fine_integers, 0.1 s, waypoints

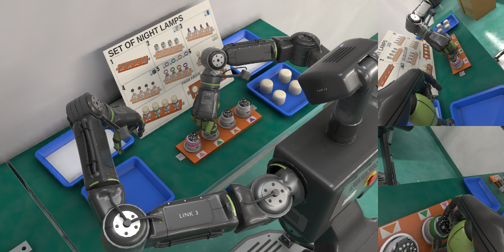R 404 39 40, 0 -1 -100, -58 82 -1, 26, tips 17 19 107, 16 75 107, 6 45 64, -10 41 58, -21 41 52. L 431 313 171, -2 -1 -100, -17 98 0, 40, tips 15 -9 124, 15 -84 125, 7 -43 74, -10 -40 66, -22 -39 59. Base. Camera -256 712 1106, 50 -44 -75, -66 -75 0
40354,3934,4033,9498,-29876,192,2585,1677,1897,10667,1631,7490,10724,625,4473,6423,-996,4132,5789,-2143,4095,5235,43095,31289,17052,2741,-31140,61,3965,1499,-898,12440,1516,-8391,12511,661,-4336,7446,-988,-3993,6575,-2165,-3883,5949,0,0,0

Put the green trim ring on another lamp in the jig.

40381,3947,4330,9400,-29990,100,2316,1577,1997,10667,1631,7340,10724,624,4474,6414,-1046,4094,5771,-2105,4097,5221,43100,31257,17114,2742,-31141,50,4002,1495,-854,12439,1526,-8409,12496,663,-4338,7458,-989,-3993,6580,-2138,-3888,5932,-45,-7,1
